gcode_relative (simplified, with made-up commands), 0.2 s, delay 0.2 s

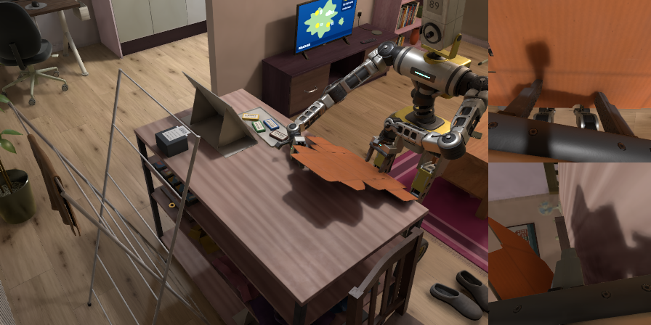R 659 -134 919, 53 83 -18, -2 -20 -98, 0. L 331 8 848, 27 -4 -96, -18 -98 -1, 80. Base. Camera 1688 813 2058, -47 -62 -63, -79 61 -1

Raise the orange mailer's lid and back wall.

T1 G91 G1 X0.0 Y-0.1 Z-0.1 A0.1 B0.0 C-0.2 S0.0
T2 G91 G1 X24.5 Y-4.0 Z24.5 A-1.2 B-8.0 C1.0 S80.3
